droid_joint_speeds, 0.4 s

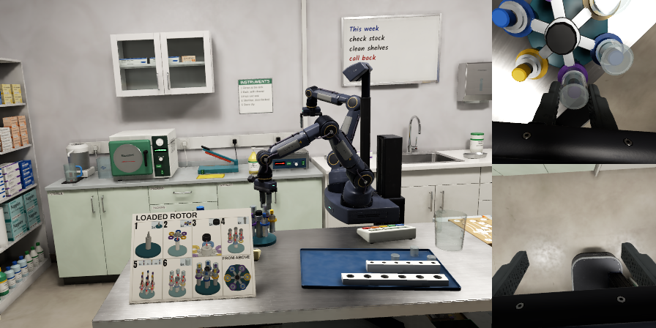R joints 43 -25 2 87 -25 92 41, 170 -494 423, 1 -28 -96, -100 -4 0, 110. L joints 7 35 -5 75 -18 67 32, 540 340 147, 0 0 -100, 59 -81 0, 31. Torso joints 589. Base. Camera 662 2105 690, -2 -98 -19, -100 3 -4

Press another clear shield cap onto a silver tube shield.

[0.00, 0.00, 0.00, 0.00, 0.00, 0.00, 0.00, 0.00, 0.01, 0.00, 0.00, 0.01, 0.00, -0.02, -0.01, 1.00, 0.000, 0.000, 0.000, 0.000]
